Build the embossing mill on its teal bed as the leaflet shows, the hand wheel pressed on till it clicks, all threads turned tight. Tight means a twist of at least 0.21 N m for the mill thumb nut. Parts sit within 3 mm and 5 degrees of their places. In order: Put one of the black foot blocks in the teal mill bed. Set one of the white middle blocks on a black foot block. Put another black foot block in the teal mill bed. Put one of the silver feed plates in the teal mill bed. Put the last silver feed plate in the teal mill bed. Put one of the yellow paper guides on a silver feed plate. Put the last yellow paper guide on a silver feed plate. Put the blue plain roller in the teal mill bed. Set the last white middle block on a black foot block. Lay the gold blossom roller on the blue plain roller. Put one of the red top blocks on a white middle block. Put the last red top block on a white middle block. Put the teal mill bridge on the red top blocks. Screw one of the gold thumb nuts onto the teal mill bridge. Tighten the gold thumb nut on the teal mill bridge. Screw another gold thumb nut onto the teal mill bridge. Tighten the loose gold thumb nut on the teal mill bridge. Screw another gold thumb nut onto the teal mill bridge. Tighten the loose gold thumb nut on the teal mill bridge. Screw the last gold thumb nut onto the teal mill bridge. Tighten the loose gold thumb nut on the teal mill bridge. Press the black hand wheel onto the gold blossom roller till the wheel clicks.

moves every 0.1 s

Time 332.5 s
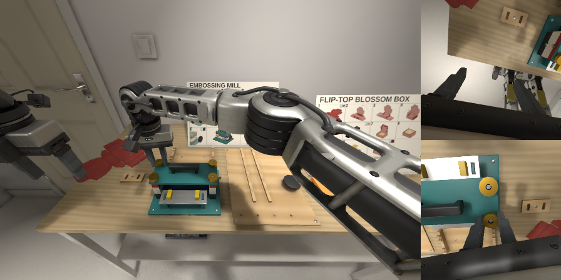C537 R462582330500600500400500494025e527526300 L418562302500600500600500500087e374526249 E500537

R500500501500553500500
R500500501500554500500
R500500501500554500500
R500500501500553500500
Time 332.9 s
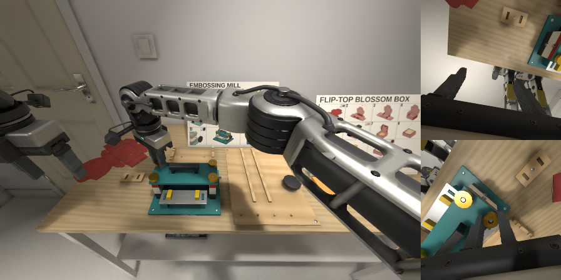C537 R462582330500600500425500566025e528525300 L418562302500600500600500500087e374526249 E500537

R500500501500553500500
R500500501500553500500
R500500501500553500500
R500500501500553500500
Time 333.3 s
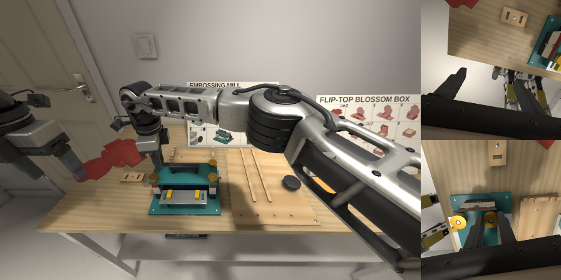C537 R462582330500600500494500600025e528525300 L418562302500600500600500500087e374526249 E500537

R500500501500554500500
R500500501500554500500
R500500501500553500500
R500500501500553500500
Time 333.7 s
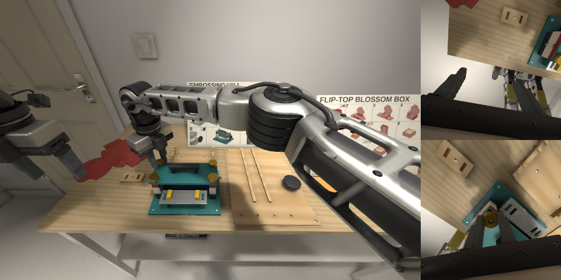C537 R462582330500600500566500575025e527524300 L418562302500600500600500500087e374526249 E500537

R500500501500553500500e497495499
R500500501500553500500
R500500501500554500500
R500500501500554500500
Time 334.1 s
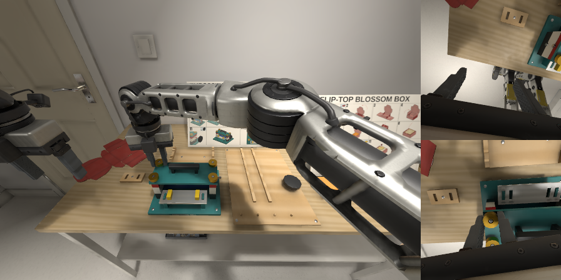C537 R462582330500600500600500506025e527522300 L418562302500600500600500500087e374526249 E500537

R500500501500553500500
R500500501500553500500
R500500501500553500500
R500501501500553500500
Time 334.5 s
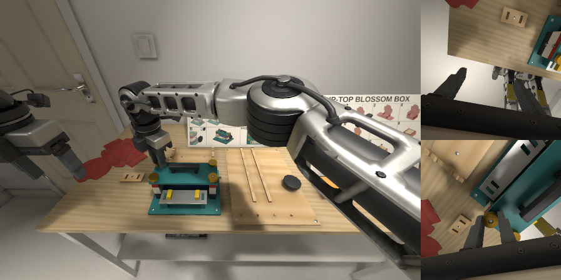C537 R462582330500600500575500434025e527521299 L418562302500600500600500500087e374526249 E500537

R500501501500554500500
R500501501500554500500
R500501501500551500500
R500501501500535500500
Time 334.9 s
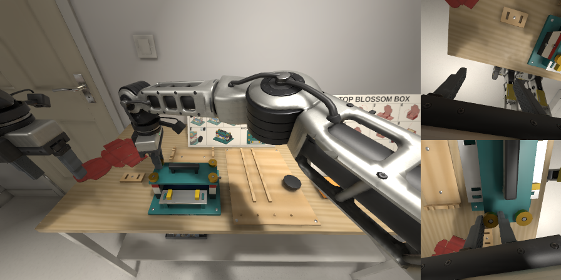C537 R462582330500600500507500400025e526519299 L418562302500600500600500500087e374526249 E500537

R500500501500515500500
hold
hold
R500500501500499500511
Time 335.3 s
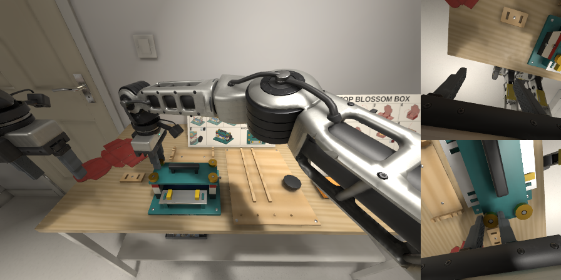C537 R462582330500600500493500400025e526519299 L418562302500600500600500500087e374526249 E500537

hold
R500501500500498500500
R500501499500482500500
R500500499500462500500
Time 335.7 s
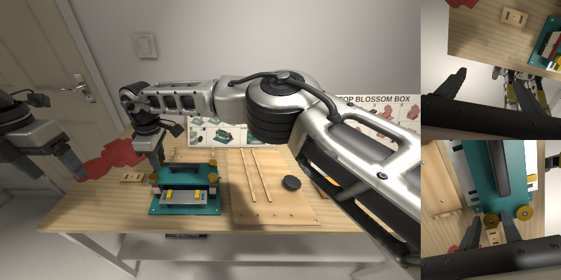C537 R462582330500600500504500400036e526519299 L418562302500600500600500500087e374526249 E500537

R500500500500450500500
R500500500500447500500
R500500500500447500500
R501500500500448500500
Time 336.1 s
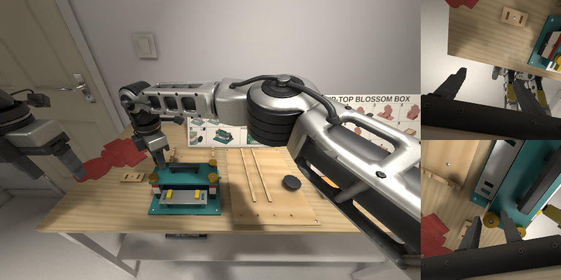C537 R462582330500600500572500430036e527521299 L418562302500600500600500500087e374526249 E500537

R500500500500448500500
R500500500500447500500
R500500500500447500500
R500500500500447500500
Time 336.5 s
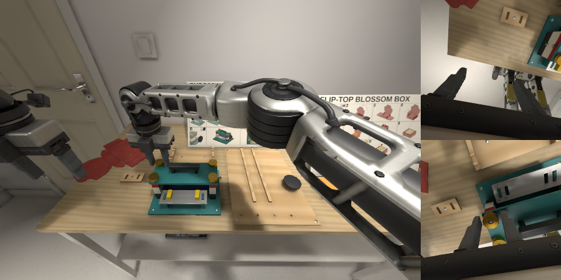C537 R462582330500600500600500501036e527522300 L418562302500600500600500500087e374526249 E500537

R500500500500447500500
R500500500500447500500
R500500500500447500500
R500500500500447500500
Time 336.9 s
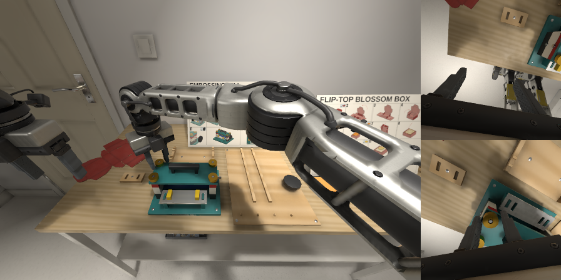C537 R462582330500600500570500572036e527523300 L418562302500600500600500500087e374526249 E500537

R500500500500447500500
R500500500500448500500
R500500500500448500500
R500500500500447500500
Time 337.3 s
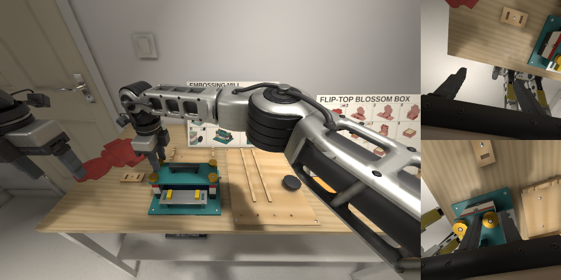C537 R462582330500600500499500600036e527524300 L418562302500600500600500500087e374526249 E500537

R500500500500447500500
R500500500500447500500
R500500500500447500500
R500500500500447500500
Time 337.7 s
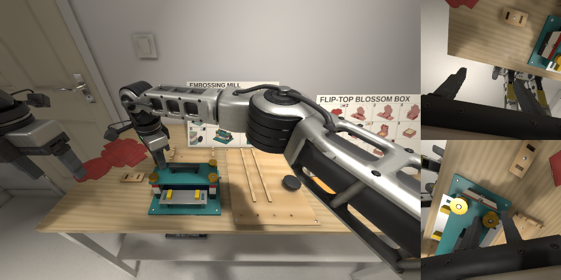C537 R462582330500600500428500570036e528525300 L418562302500600500600500500087e374526249 E500537

R500500500500447500500
R500500500500447500500
R500500500500447500500
R500500500500448500500
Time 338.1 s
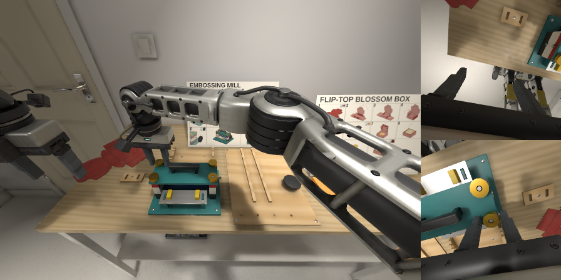C537 R462582330500600500400500498036e528526300 L418562302500600500600500500087e374526249 E500537

R500500500500448500500
R500500500500449500500
R500500500500465500500
R500500500500485500500
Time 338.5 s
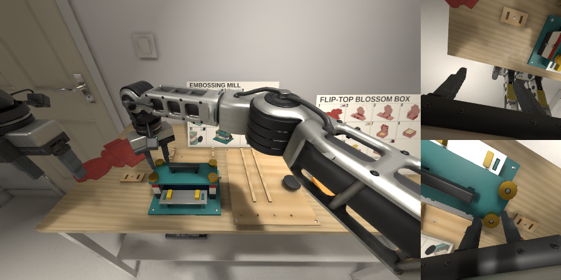C537 R462582330500600500423500436036e528526301 L418562302500600500600500500087e374526249 E500537

hold
hold
R500500500500501500464
hold
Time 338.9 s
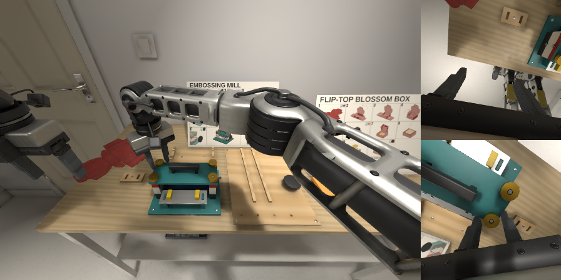C537 R462582330499600500425499434026e528526301 L418562302500600500600500500087e374526249 E500537

hold
hold
R500500501500501499500
R500500501500517499500
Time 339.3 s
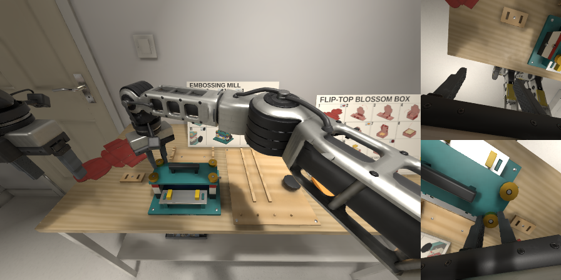C537 R462582330500600499423500437025e528527300 L418562302500600500600500500087e374526249 E500537

R500500501500537500500
R500500501501548500500
R500500501500551499500
R500500501500551500500
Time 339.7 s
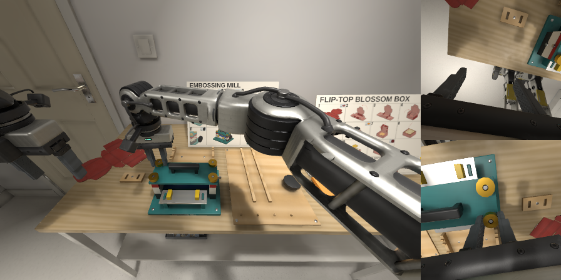C537 R462582330500600499400500501025e527526300 L418562302500600500600500500087e374526249 E500537

R500500501501550500500
R500500501501551500500
R500500501500551500500
R500500501500551500500
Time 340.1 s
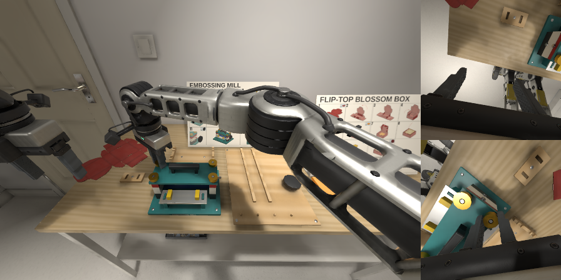C537 R462582330500600500428500569025e528526300 L418562302500600500600500500087e374526249 E500537

R500500501500551500500
R500501501500550500500
R500501501500550500500
R500501501500551500500
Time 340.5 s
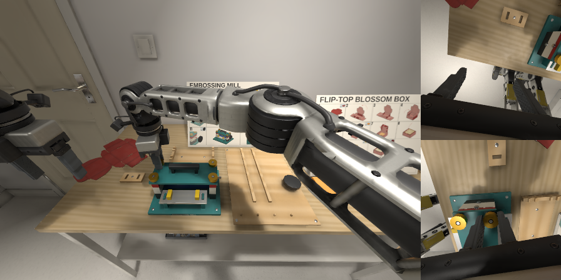C537 R462582330500600500494500600025e528525300 L418562302500600500600500500087e374526249 E500537

R500501501500551500500
R500501501500551500500
R500501501500551500500e499495499
R500501501500551500500
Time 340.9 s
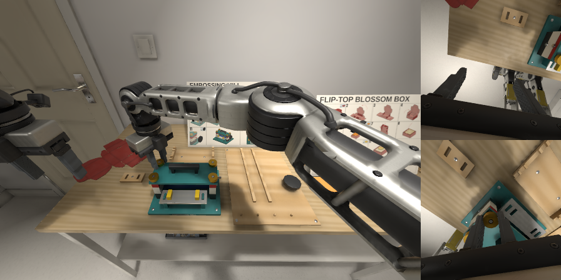C537 R462582330500600500565500576025e527524300 L418562302500600500600500500087e374527249 E500537

R500501501500550500500
R500501501500550500500
R500501501500551500500
R500501501500551500500
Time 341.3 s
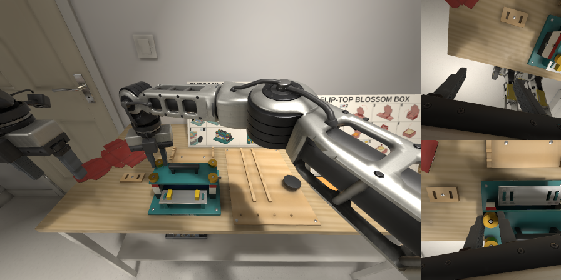C537 R462582330500600500599500512025e527522300 L418562302500600500600500500087e374526249 E500537

R500501501500550500500
R500501501500540500500
R500501501500527500500
R500501501500520500500
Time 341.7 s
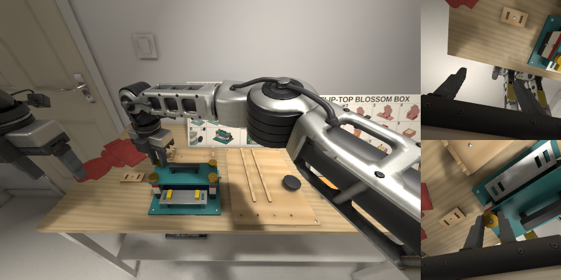C537 R462582330500600500592500460025e527522300 L418562302500600500600500500087e374526249 E500537

R500501501500519500500
R500501501500518500500
R500501501500518500500
R500501501500519500500
